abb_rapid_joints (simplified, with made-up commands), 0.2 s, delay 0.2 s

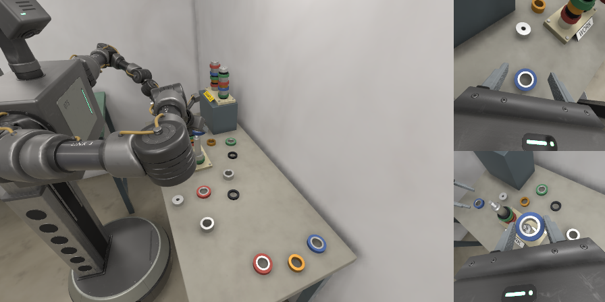R joints 98 26 -89 120 -54 -20 -56, 520 8 205, 39 59 -71, 83 -55 0, 56. L joints 97 89 -122 130 -25 -5 -107, 414 358 64, 49 -52 -70, -73 -69 1, 82. Torso joints 697. Base. Camera 457 -729 667, 19 76 -62, 97 -23 1
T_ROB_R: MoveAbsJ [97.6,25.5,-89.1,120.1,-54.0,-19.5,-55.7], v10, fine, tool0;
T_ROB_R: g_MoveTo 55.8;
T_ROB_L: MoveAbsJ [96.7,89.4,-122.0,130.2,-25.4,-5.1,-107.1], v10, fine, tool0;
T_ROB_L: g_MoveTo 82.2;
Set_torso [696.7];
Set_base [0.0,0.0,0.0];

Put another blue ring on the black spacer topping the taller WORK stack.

T_ROB_R: MoveAbsJ [94.4,23.9,-90.0,119.9,-52.3,-22.0,-58.7], v80, fine, tool0;
T_ROB_R: g_MoveTo 46.5;
